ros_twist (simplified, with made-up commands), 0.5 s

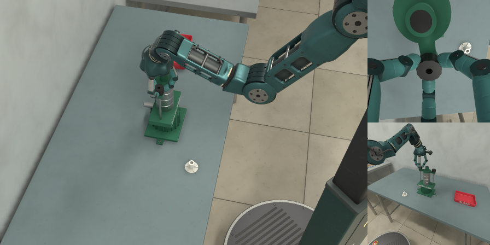R 487 266 254, -1 -1 -100, -100 -7 1, 25, tips 0 -20 150, 18 10 151, -18 10 151. Base. Camera -356 781 1363, 49 -36 -79, -59 -81 0

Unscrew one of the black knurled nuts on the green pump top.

twist: {linear: {x: 0.000, y: 0.002, z: 0.000}, angular: {x: 0.00, y: -0.01, z: -0.11}}
gripper: {position: 0.031}
thumb: {thumb_x: 0.000, thumb_y: -0.058, thumb_z: 0.029}
index: {index_x: 0.069, index_y: 0.041, index_z: 0.051}
middle: {middle_x: -0.070, middle_y: 0.040, middle_z: 0.049}
cmd_vel: {linear: {x: 0.000, y: 0.000}, angular: {z: 0.000}}
